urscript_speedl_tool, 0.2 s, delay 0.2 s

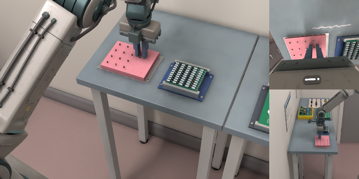R -24 817 851, 0 100 0, 90 0 -43, 13. Camera 1651, -4 76 65, 100 5 0

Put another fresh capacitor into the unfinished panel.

speedl(in_tool([0.001, -0.002, -0.014, 0.00, 0.00, 0.00]), a=5)
rq_move(255)
